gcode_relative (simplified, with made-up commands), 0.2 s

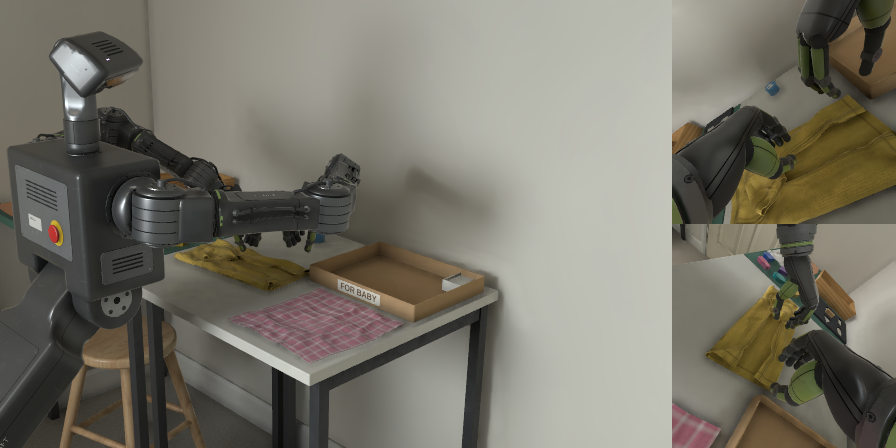R 540 -32 84, -2 3 -100, -12 99 3, 36, tips 15 22 125, 21 73 126, 4 73 125, -12 73 122, -28 75 110. L 495 102 60, 10 -7 -99, -99 -9 -9, 21, tips 15 -29 124, 21 -65 126, 4 -65 125, -12 -66 122, -28 -68 109. Base. Camera -737 -1421 753, 67 67 -31, 71 -71 2

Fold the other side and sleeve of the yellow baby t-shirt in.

T1 G91 G1 X0.0 Y0.0 Z0.0 A0.0 B0.0 C0.0 S36.1
T2 G91 G1 X1.7 Y-6.8 Z-2.1 A0.2 B-0.9 C0.0 S21.3
